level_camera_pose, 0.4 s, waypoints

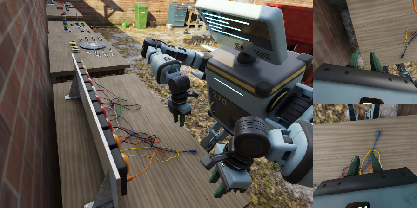R 159 529 621, 16 99 -1, 57 -10 -81, 32. L 216 459 262, -9 100 -1, -5 0 100, 32. Base. Camera 686, 5 57 82, 100 -9 0
R540632405516599499557490419032 L554615315491600499495500600032 B500500500

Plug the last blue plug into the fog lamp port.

R555641397526597502517498401032
